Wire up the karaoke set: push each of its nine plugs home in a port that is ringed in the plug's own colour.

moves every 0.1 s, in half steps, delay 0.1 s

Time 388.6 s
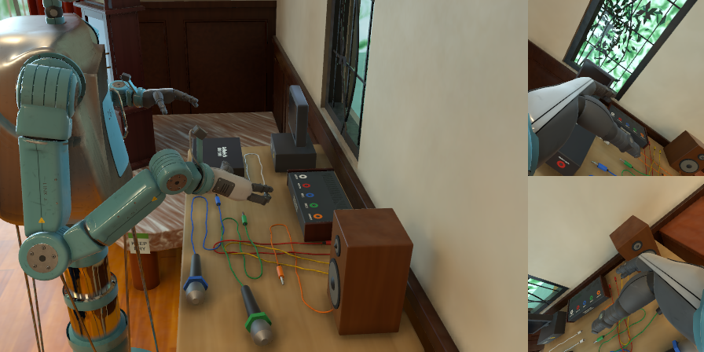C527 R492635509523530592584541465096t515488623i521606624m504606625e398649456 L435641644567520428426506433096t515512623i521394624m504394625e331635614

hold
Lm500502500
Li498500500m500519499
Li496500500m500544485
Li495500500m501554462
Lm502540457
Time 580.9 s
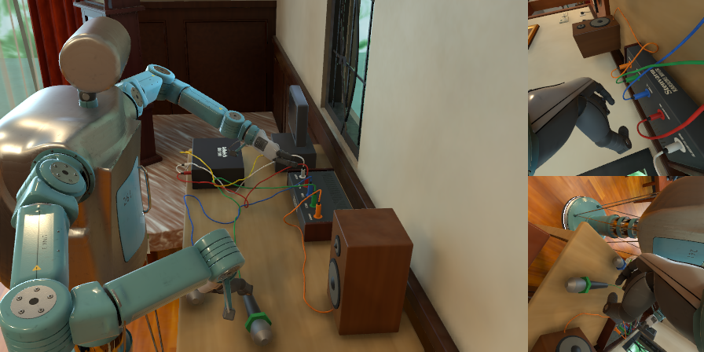C527 R489672455557568546419536546010t517529607i518565607m507543574e424628385 L524676618581551528464507593037t515488615i515415618m506457574e416623652

L482480495496500512500t503517503i500489501
L473478490496500516500t500511499i500491498
L463476485494502519500t499507499
Re500498500 L456474481493502521500e474474502
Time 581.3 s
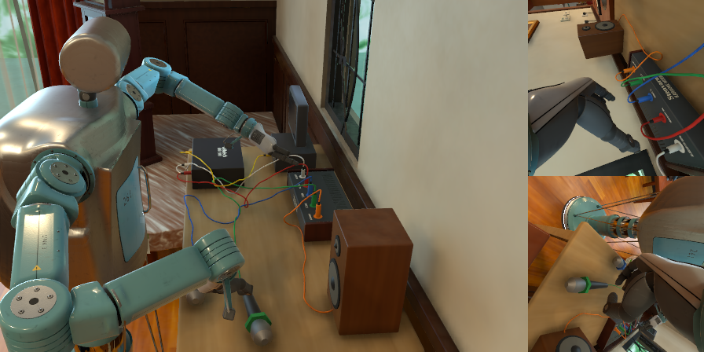C527 R489672455557568546419536546010t517529607i518565607m507543574e424628385 L520672617577558527463506593066t517509624i515400625m506457574e414618653

L452474479493502517500
L449476477495500509500
L451484478
L461486484
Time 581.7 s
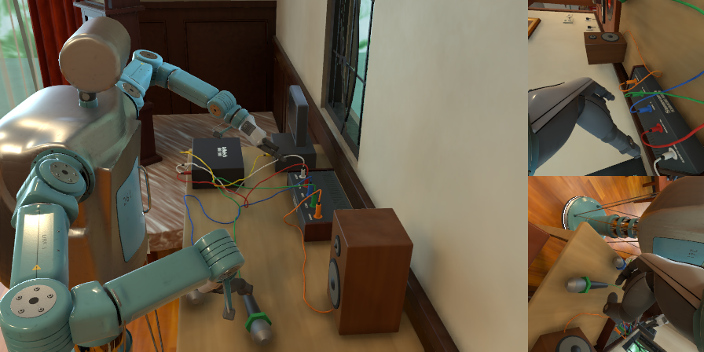C527 R489672455557568546419536546010t517529607i518565607m507543574e424627385 L510667613570567524463506593070t515513623i515398625m506457574e407612653

L476490489
L489496494
hold
hold
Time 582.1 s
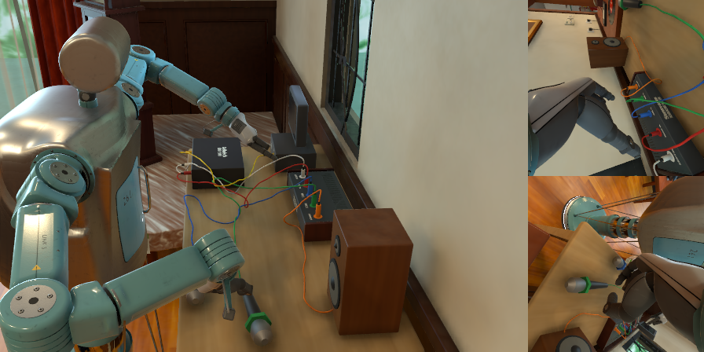C527 R489672455557568546419536546010t517529607i518565607m507543574e424627385 L504665610570567524463506593070t515513623i515398625m506457574e403609653

hold
hold
hold
hold
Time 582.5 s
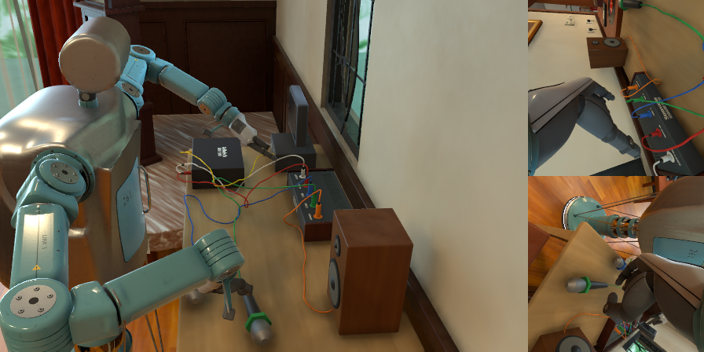C527 R489672455557568546419536546010t517529607i518565607m507543574e424627385 L504665610570567524463506593070t515513623i515398625m506457574e403609653

hold
hold
hold
hold
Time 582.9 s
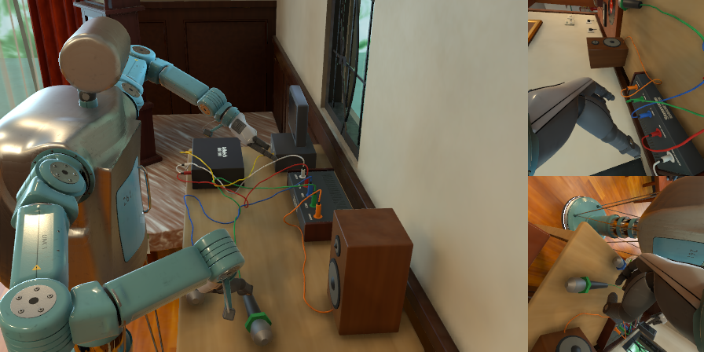C527 R489672455557568546419536546010t517529607i518565607m507543574e424627385 L504665610570567524463506593070t515513623i515398625m506457574e403609653

done
